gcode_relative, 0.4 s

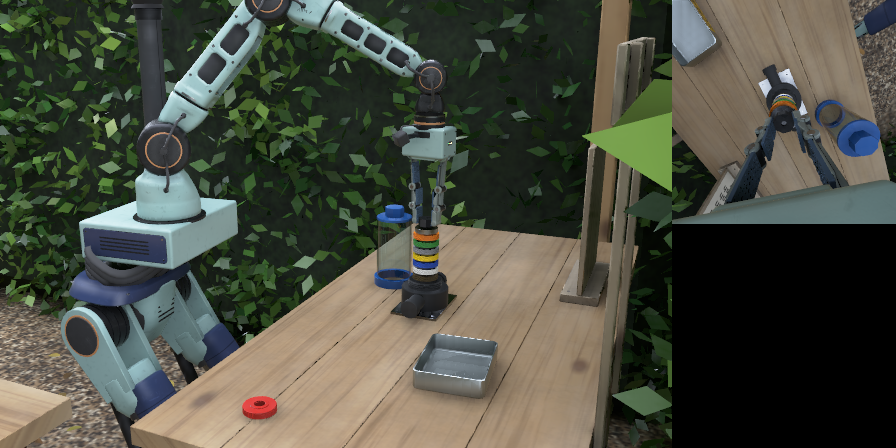R 535 186 965, 0 0 -100, -97 25 0, 30. Base. Camera 877 -1241 1344, -34 90 -26, 93 35 -1

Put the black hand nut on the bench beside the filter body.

G91 G1 X0.0 Y0.0 Z1.6 A0.5 B0.3 C51.4 S0.0
